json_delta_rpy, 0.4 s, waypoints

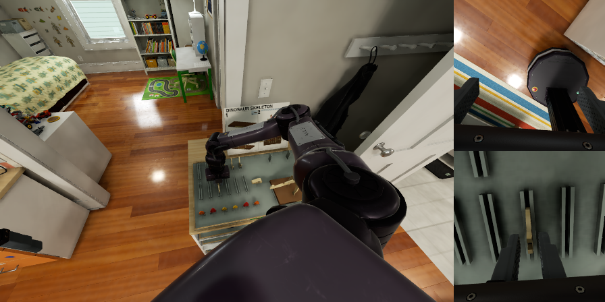R 452 -275 882, 0 0 -100, -49 -87 0, 20. L 421 276 1220, 0 0 -100, 0 -100 0, 110. Base. Head -40 48. Camera 117 -51 1587, 51 -43 -75, -64 -77 0

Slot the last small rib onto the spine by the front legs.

{"right": {"position": {"x": -0.3, "y": -0.2, "z": 0.1}, "rotation": {"roll": 0.4, "pitch": -0.3, "yaw": 0.0}, "grip": 0.00}, "left": {"position": {"x": -0.4, "y": 0.0, "z": 0.1}, "rotation": {"roll": 0.0, "pitch": -0.1, "yaw": 0.0}}, "base": {"forward": 0.0, "left": -0.1, "turn_left": 0.0}, "head": {"pan": 0.1, "tilt": 0.0}}
